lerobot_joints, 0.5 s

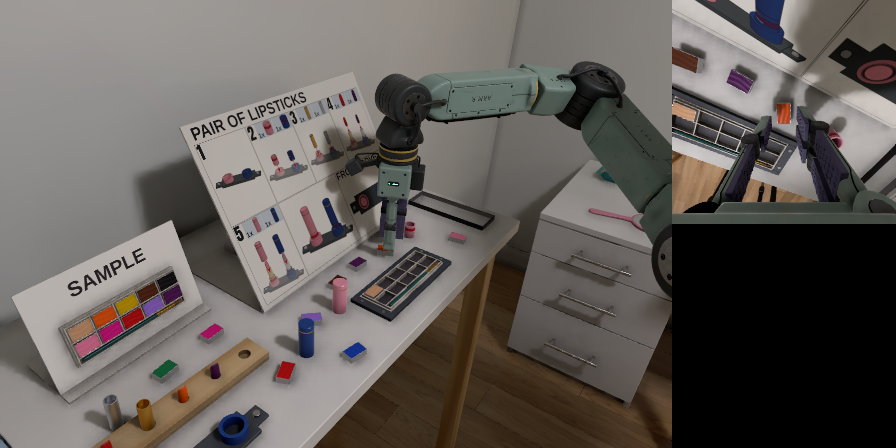R joints 47 109 -82 107 -69 91 35, 681 81 40, 0 0 -100, 45 -89 0, 31. Torso joints 575. Base. Camera 273 775 529, 52 -68 -51, -78 -62 2
{"j1.pos": 46.6, "j2.pos": 109.0, "j3.pos": -82.3, "j4.pos": 107.2, "j5.pos": -69.5, "j6.pos": 91.4, "j7.pos": 35.5, "grip.pos": 26, "t1.pos": 574.5, "forward.pos": 0.0, "left.pos": 0.0, "turn_left.pos": 0.0}

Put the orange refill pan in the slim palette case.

{"j1.pos": 46.5, "j2.pos": 108.0, "j3.pos": -83.7, "j4.pos": 108.2, "j5.pos": -70.9, "j6.pos": 90.1, "j7.pos": 35.5, "grip.pos": 23, "t1.pos": 574.5, "forward.pos": 0.0, "left.pos": -0.1, "turn_left.pos": 0.0}
